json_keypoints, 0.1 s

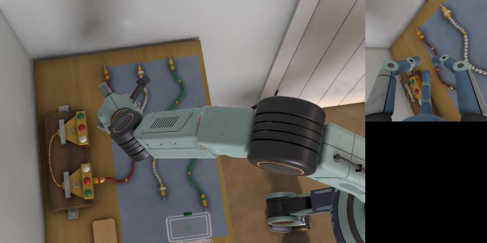R 543 -320 62, 24 -57 -78, -33 71 -62, 26, tips 0 -21 147, 19 11 146, -18 11 146. Base. Camera 429 124 1299, -4 -29 -96, -99 10 1
{"arm": {"points": [513.7, -250.6, 156.3, 550.5, -336.0, 76.9, 535.0, -303.1, 48.0], "thumb": [0.0, -21.1, 146.9], "index": [18.7, 10.6, 146.2], "middle": [-18.3, 10.6, 146.4]}, "base": [0.0, 0.0, 0.000]}

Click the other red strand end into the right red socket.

{"arm": {"points": [526.1, -257.0, 133.2, 549.5, -359.0, 70.1, 541.5, -328.8, 35.5], "thumb": [0.0, -20.9, 146.9], "middle": [-18.5, 10.8, 146.4]}}
